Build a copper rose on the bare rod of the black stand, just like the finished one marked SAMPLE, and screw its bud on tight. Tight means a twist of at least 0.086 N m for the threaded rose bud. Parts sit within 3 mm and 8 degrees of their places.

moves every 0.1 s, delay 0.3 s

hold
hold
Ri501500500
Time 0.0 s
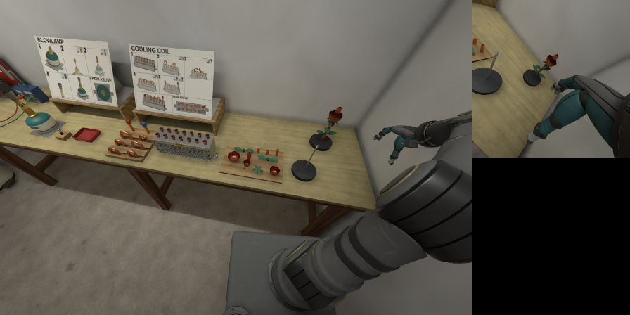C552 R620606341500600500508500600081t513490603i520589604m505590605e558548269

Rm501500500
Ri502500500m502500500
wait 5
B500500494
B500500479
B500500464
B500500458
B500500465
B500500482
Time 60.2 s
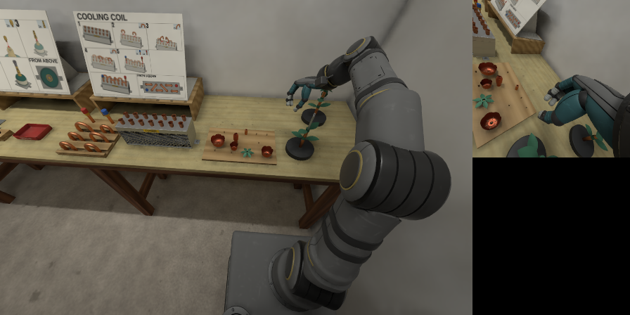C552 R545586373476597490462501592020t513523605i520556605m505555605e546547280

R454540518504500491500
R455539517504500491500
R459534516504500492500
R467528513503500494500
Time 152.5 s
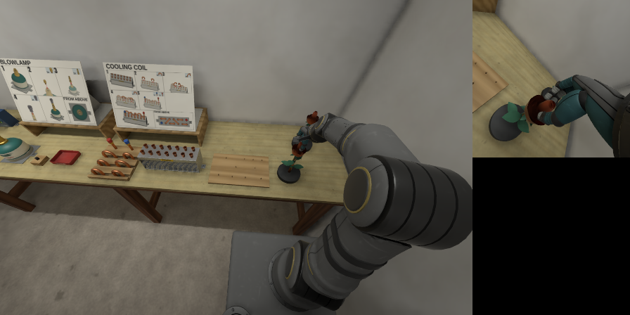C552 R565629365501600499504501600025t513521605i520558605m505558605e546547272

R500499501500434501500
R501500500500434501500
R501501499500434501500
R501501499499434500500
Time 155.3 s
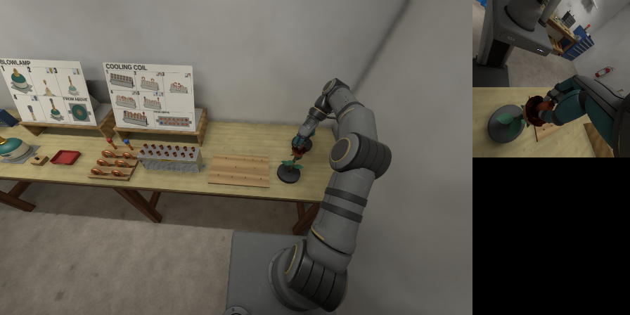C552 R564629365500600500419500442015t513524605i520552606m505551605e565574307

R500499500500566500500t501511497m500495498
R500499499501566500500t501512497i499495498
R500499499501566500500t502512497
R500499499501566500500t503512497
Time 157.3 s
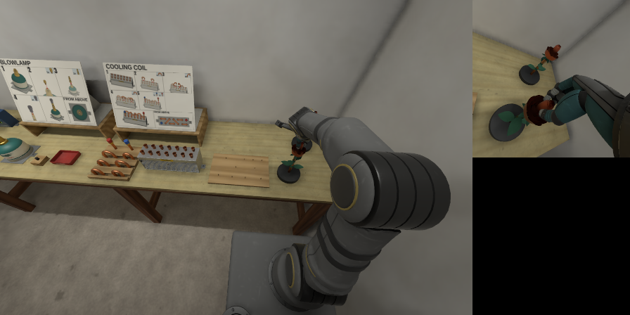C552 R565629365499600499581501559014t514525604i520553605m504551605e543548276

R499499501500566499500
R499499501500566500500
R499499501500566500500
R499499501499553500500t501505499i499497499m500497499
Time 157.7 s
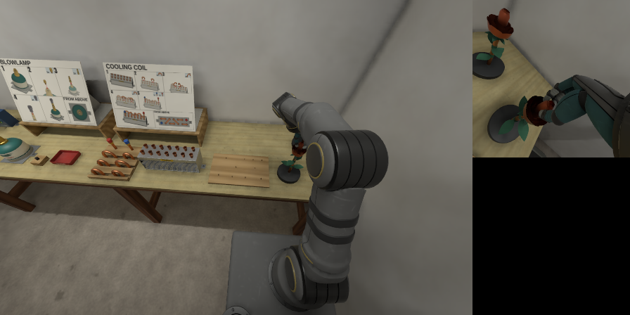C552 R565629365500600500599500483014t513525605i520552605m504551605e540555293

R499499501499532500500t500499500i500499500m500499500
Ri500501500m500501500
Rt500498500i500501500m500501500
Rt500498500i500502500m500502500
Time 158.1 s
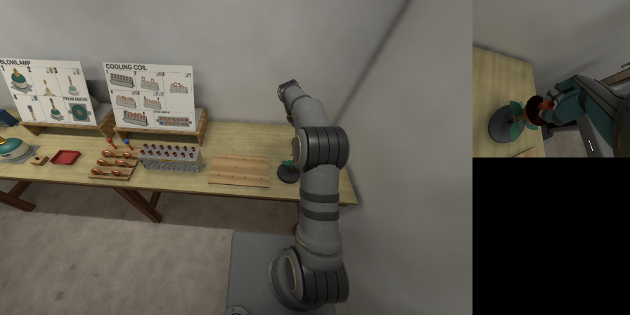C552 R565629365500600500559500419014t513525605i520552605m504551605e541567307

Rt500497500i500502499m500502499
Rt500497500i500504499m500504499
Ri500503500m500503500
Rm500503500
hold
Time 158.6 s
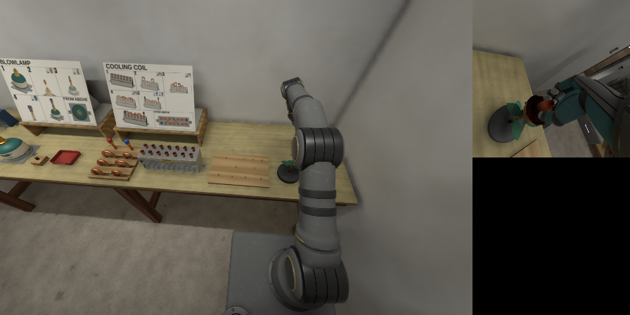C552 R564628365500600500549500413020t512522605i521555606m505554606e542570310

R501500500500488500500i499500500
R501500500500467500500t500501500m501501500
R500499500500448500500
R500499499500438500500
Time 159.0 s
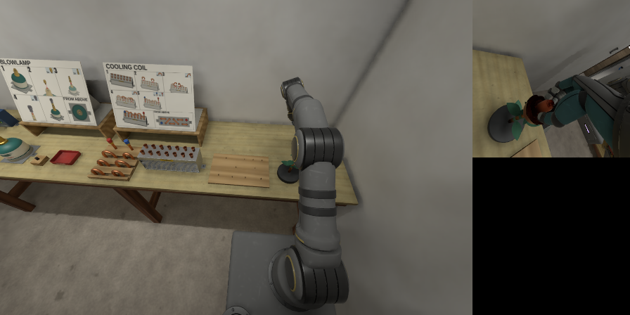C552 R564628365500600500550500413025t512520605i521558606m505558605e542570310

R500499499500435500500
R500499499500434500500
R500499500500434500500
R500499500500434500500
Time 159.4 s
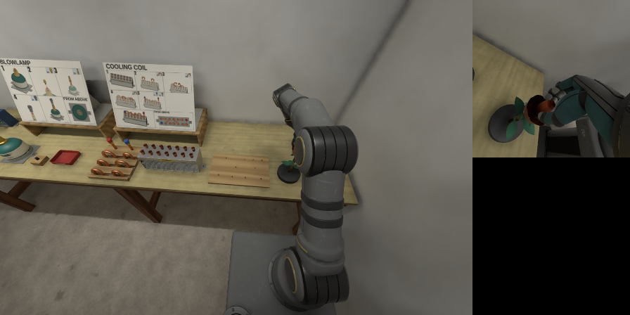C552 R565629365500600500591500457025t512521605i520558605m506558605e540561301

R500499500500435500500
R500499499500436500500
R501500499500442500500
R501499500501451500500
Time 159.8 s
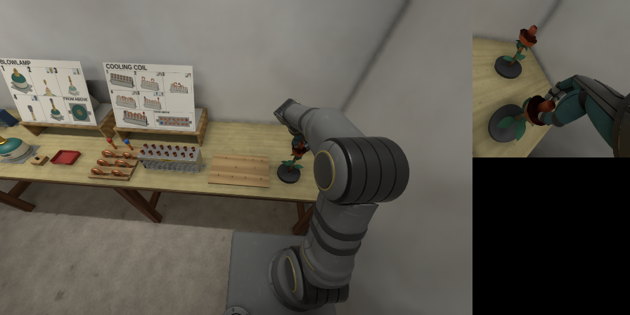C552 R565629365500600499593500536025t512521605i520558605m506558605e541550284

R502499501501460501500
R502499501501465501500
R502499501500466500500
R502499501500465500500
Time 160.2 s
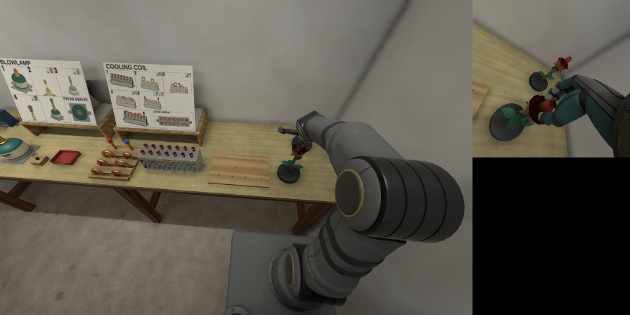C552 R564629365501600499554501584025t512521605i520558605m506559605e543547272

R501499502500464500500
R501500502500463500500
R500500502500455501500
R500499501500445501500
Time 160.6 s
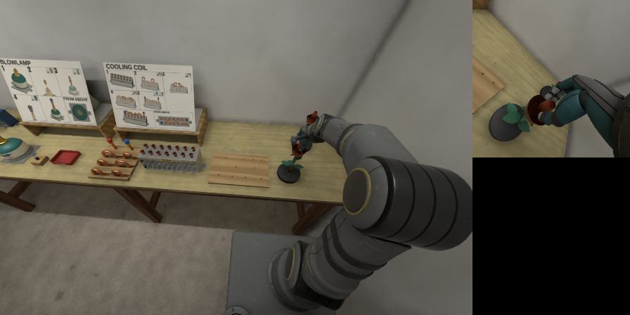C552 R565629365501600499509501600025t512521605i520558605m506559605e545546271

R500499501501437501500
R500499501501434501500
R501500500500434501500e535527539
R501500500499434501500
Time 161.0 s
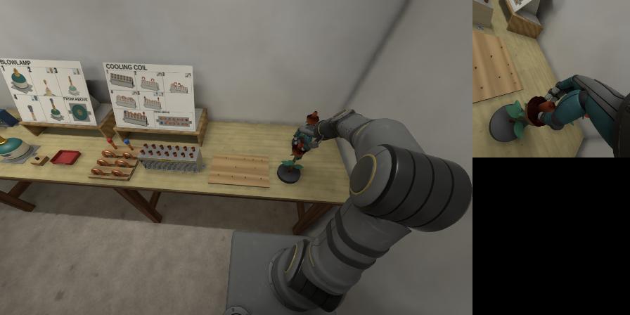C552 R564629365501600499454501589025t512521605i520558605m506559605e551548277

R502501499499434500500
R501501499499434500500
R501501500499434500500
R501501500499437499500
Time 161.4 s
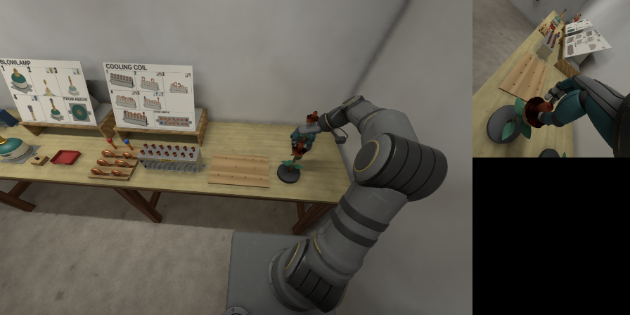C552 R564628365500600501404500528025t512521605i520558605m506559605e562556289

R501501500499455499500
R500501499499476499500
R500500499
Rt500503500i500497500m500498500
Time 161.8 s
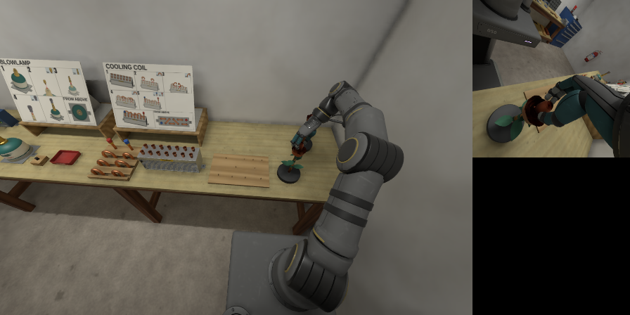C552 R564628365500600501412500452025t512521605i520558605m506559605e566570304

Rt500506500i500495500m500495500
Ri500495500
Rt500500499i500494500m500495500
Rt500499500i500494500m500495500
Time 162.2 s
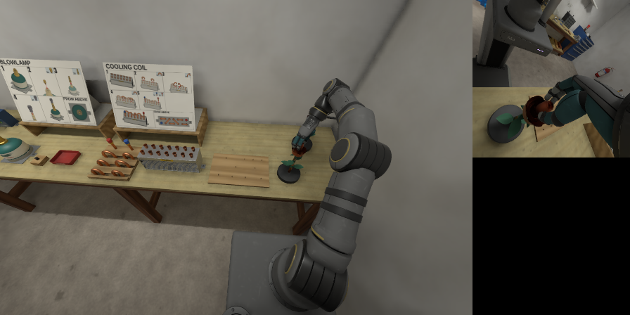C552 R564628365500600500419500442024t512521605i520558605m506558605e565574307

Ri500499500m500495500
Rt500501500i500498499m500499500
Rt501506499i499496499m500499499
Rt501510497i499494498m500498498
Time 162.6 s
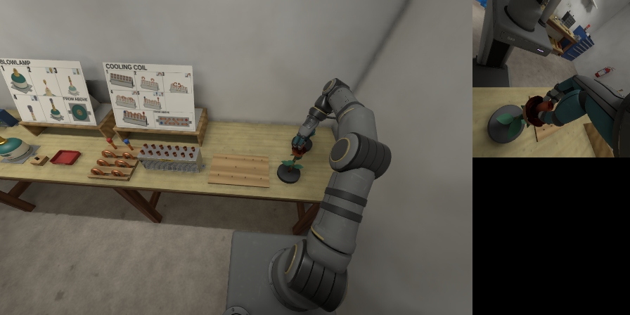C552 R564628365500600500419500442017t512522605i520552606m506552605e565574307

Rt501509498
Rt501509498m499496499
Ri499494499
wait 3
R500500500500522500500
R500500500500544500500
R500500500500561500500
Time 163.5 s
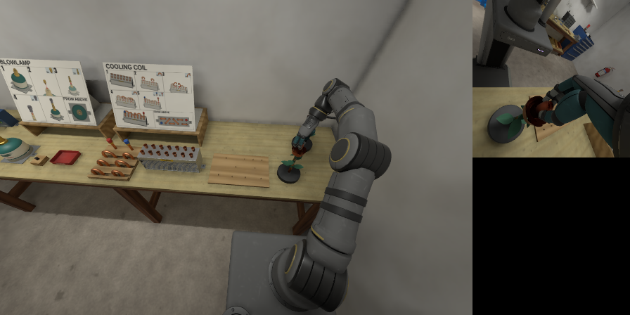C552 R564628365500600500419500442015t513523605i520551606m505551605e565574307

R500500500500565500500t501510497i499493497
R500499500500566500500t501512497m500496498
R500499500501566500500
R501499500501566500500
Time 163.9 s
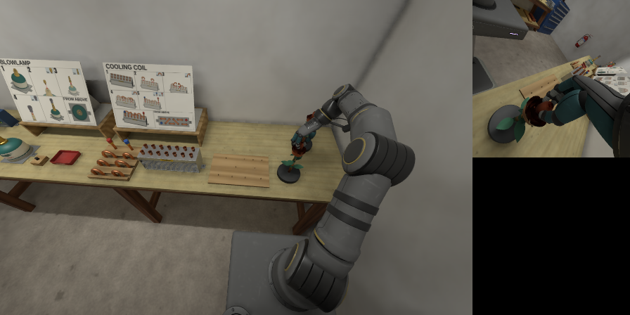C552 R564629365501600500402501479014t512523605i520550606m505550605e566567300

R501499499501566500500t503512497
R500499499501566500500
R500500499500564500500
R500500499500556500500
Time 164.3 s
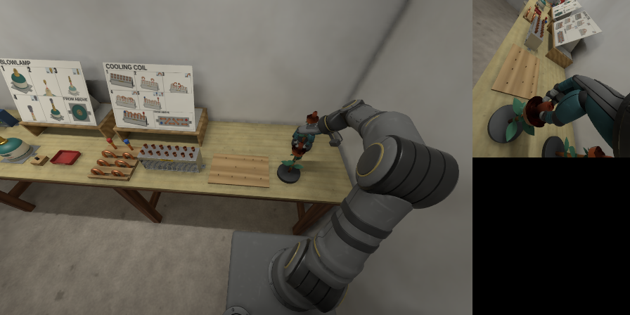C552 R564629365501600500423501564014t511523604i521549605m505550605e560554285

R500499499501546500500
R499499499501538499500
R499500499501535499500
R499500500500535500500t504510498i498492498m500494498
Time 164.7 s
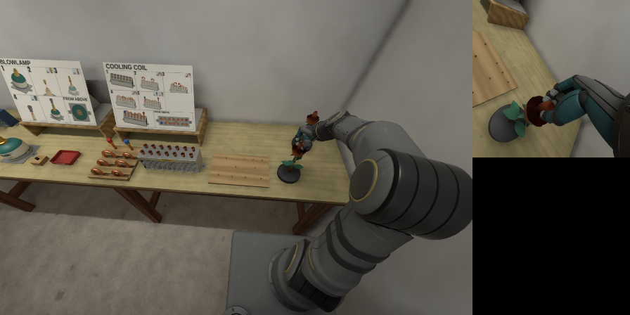C552 R565629365500600499487501599014t511525604i521550605m505551605e549547274

R499500500500535500500
R499499500500535500500
R499500500500540499500
R499500500500550499500
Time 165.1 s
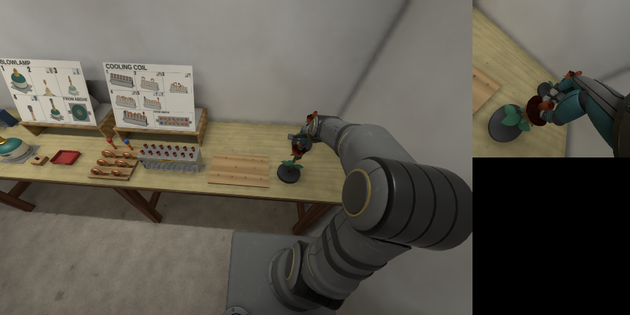C552 R565629365500600499530501595014t511525604i521551606m505552605e545546271

R499500501500559498500t504510497i497491497
R500499501501565498500
R499499501500566498500
R499499500500566499500
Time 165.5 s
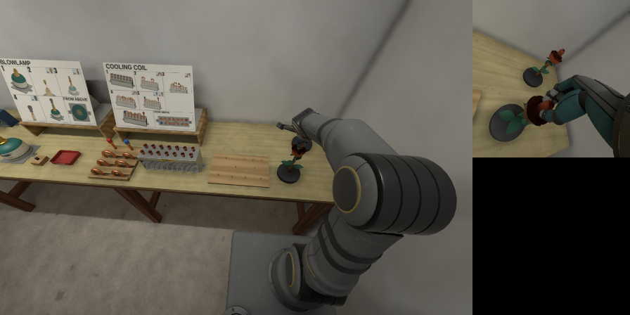C552 R564629365499600499574501567014t512525605i521551606m505552605e543547274

R499499500500566499500
R499499500500566499500
R499500501499566499500
R499500501499565500500
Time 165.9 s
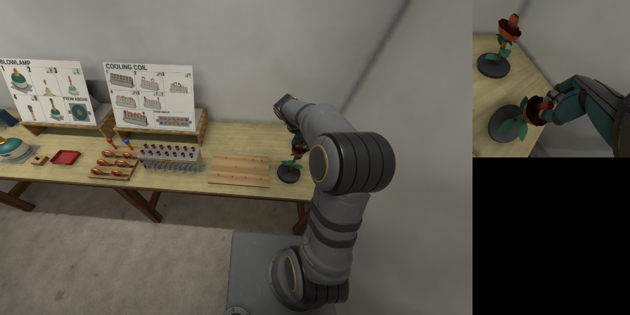C552 R565628365499600500600501493014t513525605i520551606m505551605e541552288

R499499501499553500500t500505499i499495499m500498499
R499499501500532500500t500499500i500499500m500499500
Ri500501500m500501500
Rt500498500i500501500m500501500
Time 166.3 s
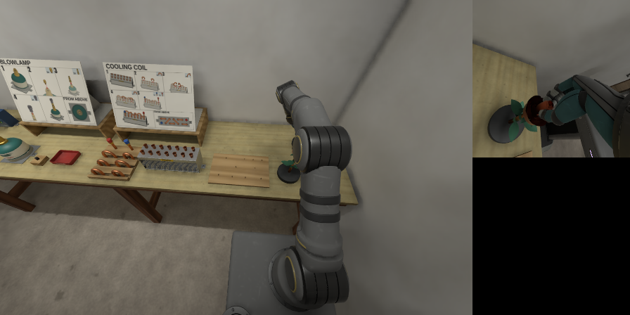C552 R565629365500600500565500424014t513525605i520552606m505551605e541564305

Rt500498500i499502499m500502499
Rt500497500i499502499m500502499
Rt500496500i499506499m500506500
Rt500498500i500506499m500505500
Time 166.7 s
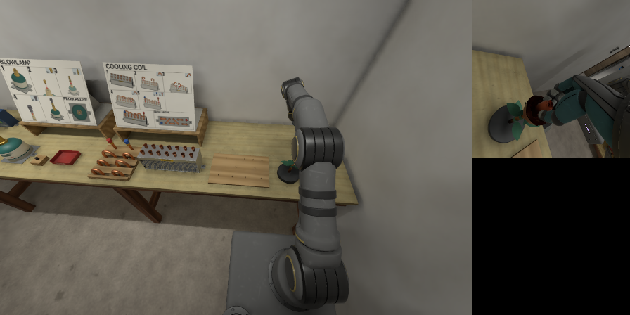C552 R565628365500600500550500413018t513523605i520554607m505553606e542569309

Ri501503500m500503500
Rt500501500i501499500
R501500500500488500500m501500500
R501500500500466500500
